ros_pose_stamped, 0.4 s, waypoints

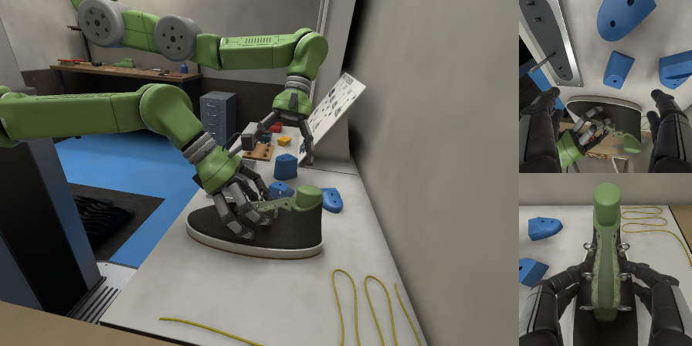R 584 -28 61, 70 1 -71, 4 -100 2, 43, tips 19 -28 145, 18 31 146, -18 45 147, -18 -45 146. L 596 146 116, -11 -43 -90, 99 -3 -11, 126, tips 18 74 147, 18 -74 147, -18 -74 147, -18 74 147. Base. Camera 639 -397 349, -14 87 -47, 98 20 7
right_pose: {position: {x: 0.5843, y: -0.0284, z: 0.0615}, orientation: {x: 0.925, y: 0.020, z: 0.379, w: 0.001}}
right_gripper: {position: 0.0434}
right_thumb: {thumb_x: 0.0189, thumb_y: -0.0282, thumb_z: 0.1453}
right_index: {index_x: 0.0184, index_y: 0.0312, index_z: 0.1461}
right_middle: {middle_x: -0.0184, middle_y: 0.0446, middle_z: 0.1466}
right_ring: {ring_x: -0.0184, ring_y: -0.0453, ring_z: 0.1460}
left_pose: {position: {x: 0.5960, y: 0.1457, z: 0.1159}, orientation: {x: 0.689, y: 0.688, z: -0.195, w: 0.115}}
left_gripper: {position: 0.1261}
left_thumb: {thumb_x: 0.0184, thumb_y: 0.0740, thumb_z: 0.1466}
left_index: {index_x: 0.0184, index_y: -0.0741, index_z: 0.1465}
left_middle: {middle_x: -0.0184, middle_y: -0.0741, middle_z: 0.1465}
left_ring: {ring_x: -0.0184, ring_y: 0.0741, ring_z: 0.1465}
base: {forward: 0.0000, left: 0.0000, turn_left: 0.000}

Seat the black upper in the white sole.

right_pose: {position: {x: 0.5841, y: -0.0291, z: 0.0596}, orientation: {x: 0.927, y: 0.021, z: 0.375, w: 0.004}}
right_gripper: {position: 0.0451}
right_thumb: {thumb_x: 0.0190, thumb_y: -0.0298, thumb_z: 0.1455}
right_index: {index_x: 0.0184, index_y: 0.0327, index_z: 0.1462}
right_middle: {middle_x: -0.0184, middle_y: 0.0463, middle_z: 0.1467}
right_ring: {ring_x: -0.0184, ring_y: -0.0468, ring_z: 0.1462}
left_pose: {position: {x: 0.5958, y: 0.1457, z: 0.1159}, orientation: {x: 0.689, y: 0.688, z: -0.195, w: 0.115}}
